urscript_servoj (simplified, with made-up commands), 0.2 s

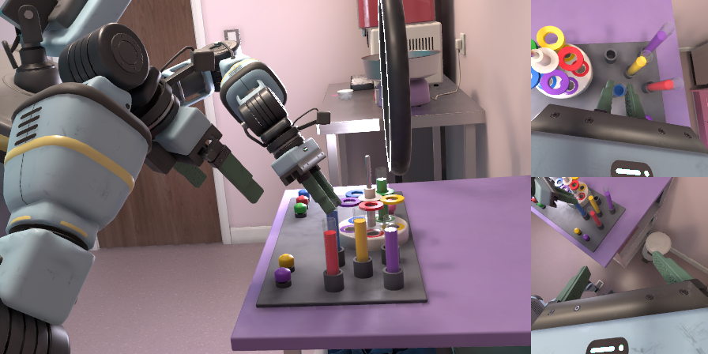R joints 98 44 -32 131 -91 99 27, 429 -153 278, 39 47 -79, 77 -64 0, 110. L joints 141 53 -116 126 -114 59 66, 521 203 127, 55 -15 -82, -26 -97 0, 21. Torso joints 404. Camera 641 -867 482, -21 94 -26, 98 19 -11
right: servoj([1.7134, 0.7705, -0.5651, 2.2792, -1.5923, 1.7315, 0.4780])
right: rq_move(0)
left: servoj([2.4649, 0.9288, -2.0237, 2.2016, -1.9881, 1.0289, 1.1559])
left: rq_move(206)
set_torso([0.404])

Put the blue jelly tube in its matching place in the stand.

right: servoj([1.7130, 0.7713, -0.5642, 2.2803, -1.5915, 1.7313, 0.4782])
left: servoj([2.4940, 0.9315, -1.9995, 2.1976, -1.9358, 1.0535, 1.1323])
left: rq_move(215)
